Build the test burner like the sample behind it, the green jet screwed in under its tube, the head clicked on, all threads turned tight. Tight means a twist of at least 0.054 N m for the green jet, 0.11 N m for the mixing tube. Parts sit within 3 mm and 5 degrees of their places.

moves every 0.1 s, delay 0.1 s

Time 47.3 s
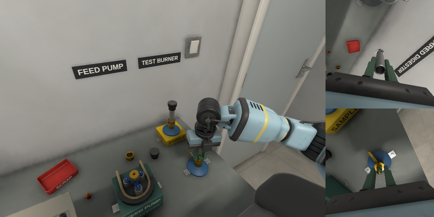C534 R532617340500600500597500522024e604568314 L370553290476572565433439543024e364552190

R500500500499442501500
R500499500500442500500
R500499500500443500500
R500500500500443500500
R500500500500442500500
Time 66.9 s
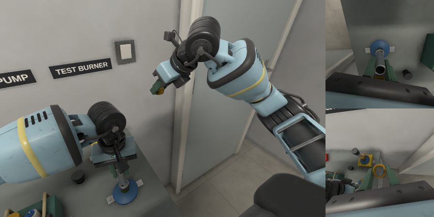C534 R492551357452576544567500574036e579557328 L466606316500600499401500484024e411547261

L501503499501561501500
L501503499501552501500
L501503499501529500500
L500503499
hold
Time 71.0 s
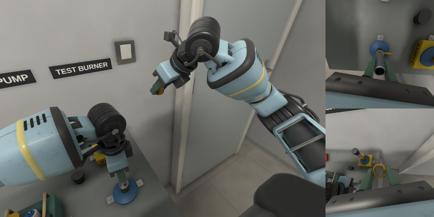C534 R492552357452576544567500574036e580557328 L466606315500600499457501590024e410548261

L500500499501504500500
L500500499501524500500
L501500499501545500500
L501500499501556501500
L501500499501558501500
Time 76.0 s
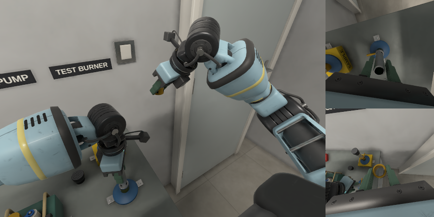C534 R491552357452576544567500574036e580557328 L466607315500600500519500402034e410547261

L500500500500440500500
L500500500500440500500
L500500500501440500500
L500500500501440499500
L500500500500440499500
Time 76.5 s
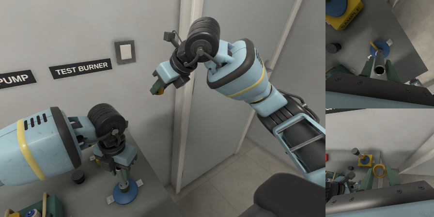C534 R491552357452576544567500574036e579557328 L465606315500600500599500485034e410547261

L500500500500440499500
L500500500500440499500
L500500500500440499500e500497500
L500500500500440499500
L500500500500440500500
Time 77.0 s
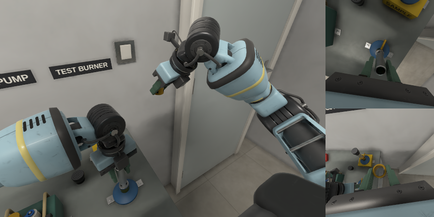C534 R491552357452576544567500574036e580557328 L465607315500600500557499582034e410547261

L500501499499440500500
L500500500500440499500
L500500500500447499466
L500500500500469499500
L501500500500490500500
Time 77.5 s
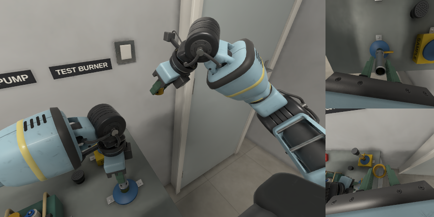C534 R491552357452576544567500574036e580557328 L465607315500600500460500591024e410548261

L501500499
L501500499501508500500
L501500499501529501500
L501500499501548501500
L501500499501557501500
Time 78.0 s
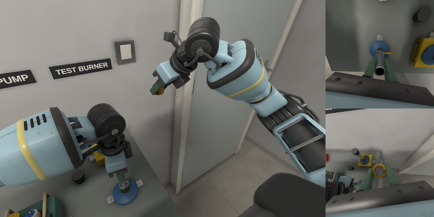C534 R491552357452576544567500574036e580557328 L465607315500600499473501596024e410548261

L501500499501559501500
L501500499501559501500
L501500499501559501500
L501500498501559501500
L501500498501559501500
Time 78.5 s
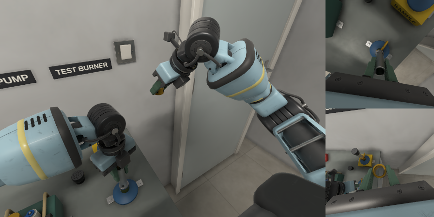C534 R491552357452576544567500574036e580557328 L465607315500600499577500564024e411548261

L501500498501558501500
L500500498501559501500
L500500498501559501500
L500500498501559501500
L500500498501559501500
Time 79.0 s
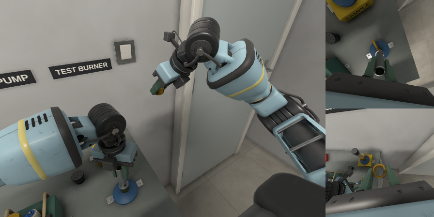C534 R491552357452576544567500574036e579557328 L466607315500600499593499464024e411547261

L500500498501558501500
L500500498501558501500
L499500498501559501500
L499500498501559501500
L499500499501558501500
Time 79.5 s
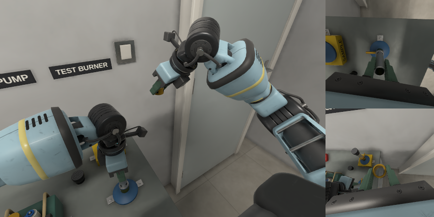C534 R491552357452576544567500574036e579557328 L466607315500600499513499401024e411547261

L499500499501559501500
L499500499501560501500
L499500499501561501500
L499500499501561501500
L499500500501561501500
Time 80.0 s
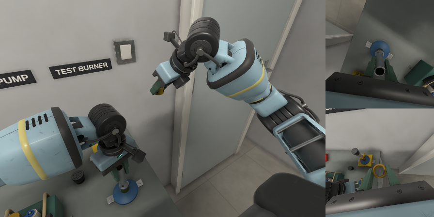C534 R491552357452576544567500574036e579557328 L466607315500600499419500442024e411547261

L500500500501561501500
L500500500501561501500
L500500500501561501500
L500500500501551501500
L500500500501528500500
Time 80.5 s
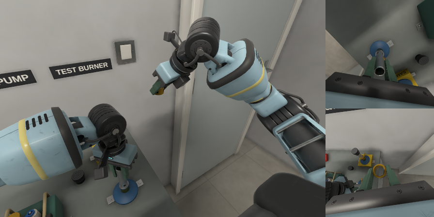C534 R491552357452576544567500574036e580557328 L466607315500600499412501547024e411547261

L500500500501509500500
hold
hold
L501500500501500500510
hold
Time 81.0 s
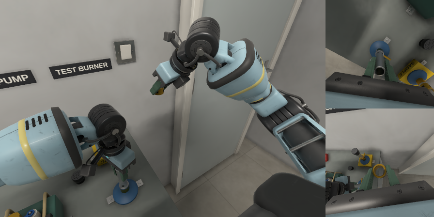C534 R491552357452576544567500574036e580557328 L465607315500600499420501560024e411547261

hold
hold
L499500500501491500500
L499500500501469500500e499496500
L500500500500450500500
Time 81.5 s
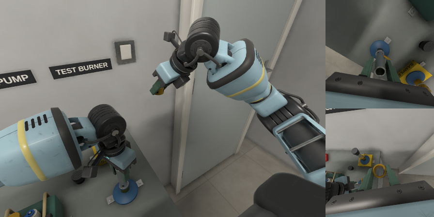C534 R491552357452576544567500574036e580557328 L465607315500600500410500543034e410547261

L500499500500443499500
L500500500500442499500
L500500500500442499500
L500500500500442499500
L500500500500442499500
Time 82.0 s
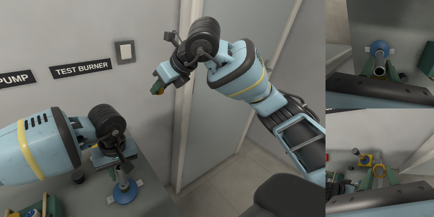C534 R492552357452576544567500574036e580557328 L466607315500600500419500442034e410547261

L500500499500442500500
L500500500500443500500
L500500500500443499500
L500500500500442499500
L500500500500442499500
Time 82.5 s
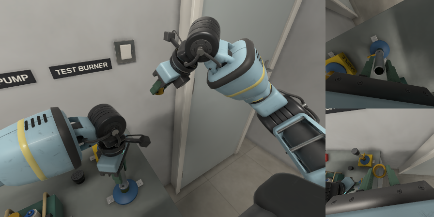C534 R491552357452576544567500574036e579557328 L465607315500600500512500401034e410547261

L501500500500442499500
L500500500500442500500
L500500500500442500500e500497500
L500500500501442500500
L500500500500443499500
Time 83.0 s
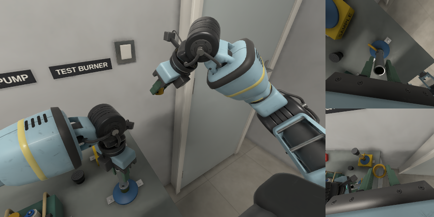C534 R492552357452576544567500574036e580557328 L466607315500600500589500454034e410547261

L500500500500443499500
L500500500500442499500
L500500500500451500466
L500500500500473500500
hold
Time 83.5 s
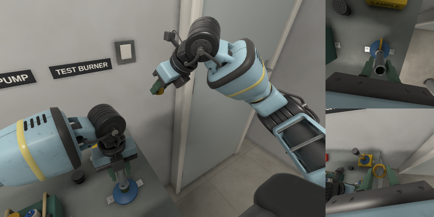C534 R492552357452576544567500574036e579557328 L466607315500600500588500548024e410547261

L500500499500499500500
L500500499500509500500
L500500500500531500500
L500500500500549500500
L500500500500556501500
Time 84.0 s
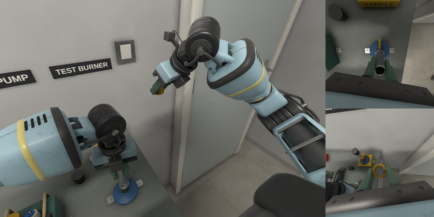C534 R492552357452576544567500574036e579557328 L466607315500600500599500511024e410547261

L500500500500557501500
L500500500500557501500
L500500499500557501500
L500500499500558501500
L501500499500556501500
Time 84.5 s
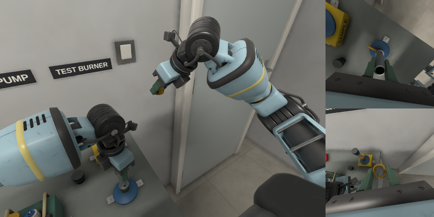C534 R492552357452576544567500574036e580557328 L465607315501600500567499425024e410547261

L501500500501544501500
L501500500501531501500
L501500499501524501500
L501500499501521501500
L501500499501513501500
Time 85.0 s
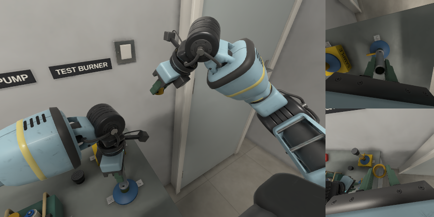C534 R492552357452576544567500574036e580557328 L465607315501600499508499400025e410547261

L501500499501505501500
hold
hold
L501500499501525501500
L501500499501545501500
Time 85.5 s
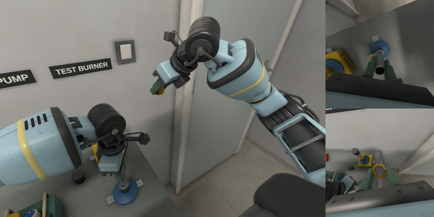C534 R492552357452576544567500574036e580557328 L466607315500600499487499401025e411547261

L501500499501535501500
L500500499501514500500
hold
hold
L500500499501500500513
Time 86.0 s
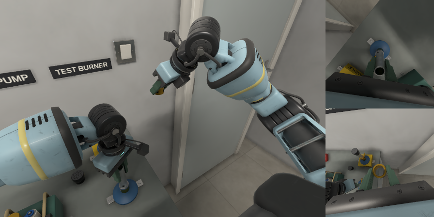C534 R492552357452576544567500574036e580557328 L466607315500600499457499410024e411547261

hold
hold
hold
L500499500500500500503
L500496500500498500500
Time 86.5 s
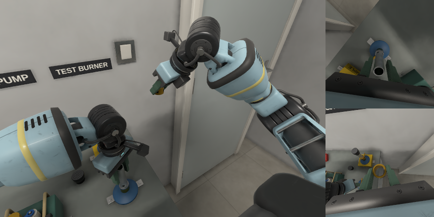C534 R492552357452576544567500574036e580557328 L466607315500600500457500410040e410547261

L500491500500494500507
L500484500501489500500
L499476499502484499508
L496468496504478498500e488480493
R500500499 L493462493506474496504
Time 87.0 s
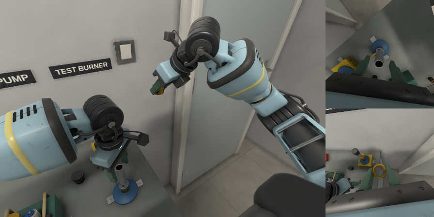C534 R492552357452576544567500574036e579557328 L465598315501600502475502403055e409544260

R499503496500498500500 L489459490509471495500
R498507491500495499500 L486458487511469493500
R496515483499491498500 L484458484512468491500
R494522475499487498500 L482458483512468489500
R491529468499482499500 L481459482512469488500
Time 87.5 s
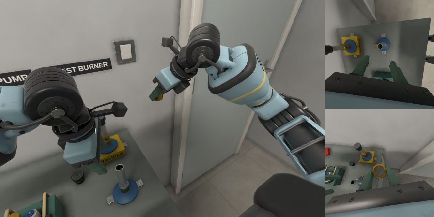C534 R490558350448577537558499582036e582560327 L457574307507596526538522410059e392531247

R490533463499479499500 L482459482512470487500
R489535461499478499500 L482459482511471485500
R488535461499478499500 L481459482511471483500
R486536461499478500500 L480460482510472481500
R485534462500478502500 L481461483510474481500
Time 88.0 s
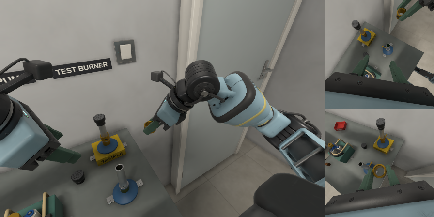C534 R484576329439578513521500598036e586570323 L447552298512585551584519449059e378526228

R484531466500480502500 L484465485508477482500e485492468
R485526472500483502500 L487471487507482485500
R487518481500487502500 L490480491505488489500
R491511489500492501500 L494488495503493493500
L498494498501496497500
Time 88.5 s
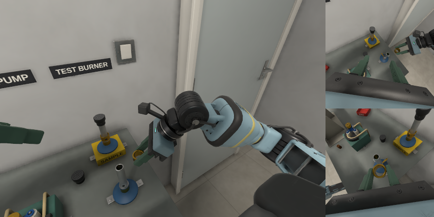C534 R477588317435576496494500600036e584578321 L440538292514575564597501477059e373524217

R499501499
hold
hold
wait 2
R495501500
R488502499
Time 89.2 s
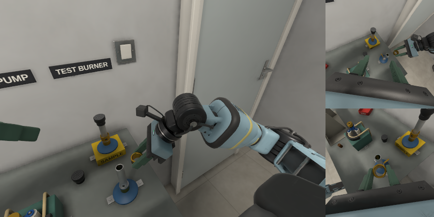C534 R476588316435576495492500600036e582579321 L440537292514575565598500479059e373523216

R478503497
R472503497
R474504497
R481505498
R489506499
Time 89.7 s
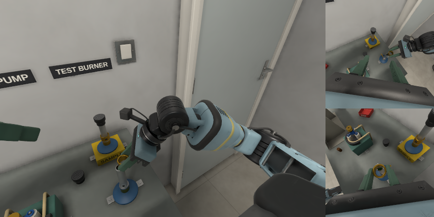C534 R465590314435576495492500600036e570582323 L440538292514575565598500479059e373523216

R495508499
R498514500
R500519500
R500527500
R500533500
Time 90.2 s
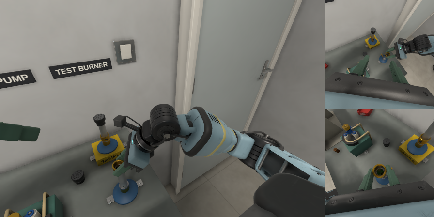C534 R462598314435576495492500600036e570586320 L440537292514575565598500479059e373523216

R500535500
R500533500
R500528500
R500520500
R501512500
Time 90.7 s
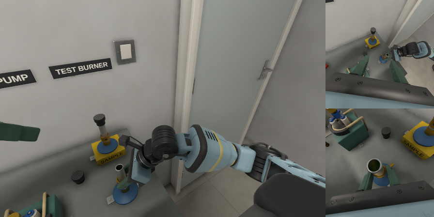C534 R462613314435575495492500600036e573592316 L440537292514575565598500479059e372523216

R500506501
R500503501
hold
hold
R500503500500500499517
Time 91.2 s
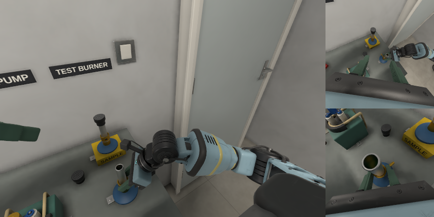C534 R462616314434575495492500600036e574593315 L440537292514575565598500479059e372523216

hold
R500501500
hold
R502498500
R504495500
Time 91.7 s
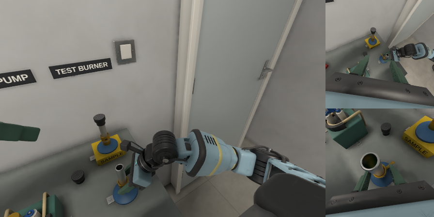C534 R463617314435575495492500600053e574593315 L440537292514575565598500479059e373523216

R508490501499500500506
R513483501497501499500
R518475501494503499511e514484505
R519468501489506499500e515482506
R515464502485507500500
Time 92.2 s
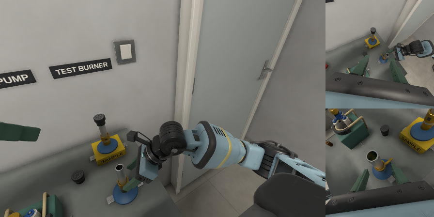C534 R470606315435576491497509600064e580587317 L440538292514575565598500479059e372524216

R505462504483506500500
R492462507485504501500
R478468510489500504500 L499500500
R467478512494496506503
R460490513499493506500
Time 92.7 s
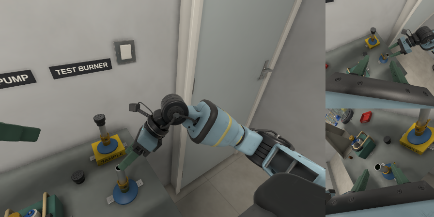C534 R463589319432569476499532595067e571583322 L440538292514575565598500479059e372524216

R457502512503491507500
R456513511506490508500
R457522509508489508500
R459528508509489507500
R461533507510489507500
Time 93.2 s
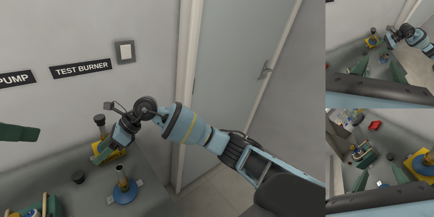C534 R440596325429563469477521595067e550586321 L440538292514575565598500479059e372524216

R464537506510489507500
R468538505510490506500
R473534504509491505500
R480527503507493504500
R487519502505496503500
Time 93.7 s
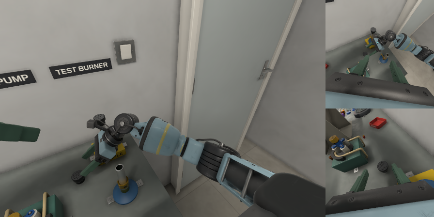C534 R425612327428561466460504591067e537589317 L440538292514575565598500479059e372524216

R493511501503498501500
hold
hold
hold
R498503499
R495507497
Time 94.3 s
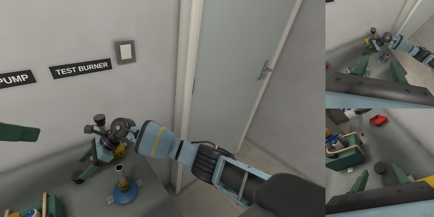C534 R422616327428561466457500590067e532590315 L440538292514575565598500479059e372524216

R491513494
R489517493500500500492
R489517494
R491515495500500500493
R494510497
